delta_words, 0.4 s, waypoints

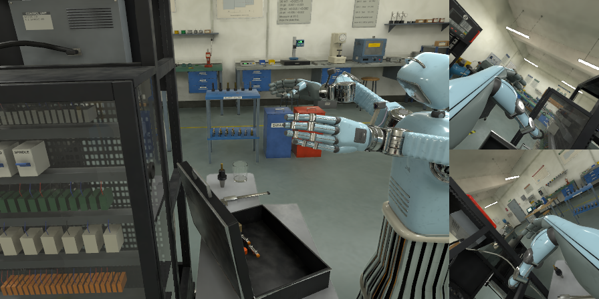R 213 236 1222, -93 22 -28, -31 -10 95, 108, tips 16 23 126, 25 155 127, 7 155 127, -11 156 122, -28 156 103. L 185 224 726, -79 10 60, 60 34 72, 108, tips 16 -23 126, 25 -155 127, 7 -155 127, -11 -156 122, -28 -156 103. Camera 817, -1 37 93, 100 2 0

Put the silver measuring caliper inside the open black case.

R left 2 down 69 near 1 tipaway 0 L left 16 down 85 away 1 tipright 2
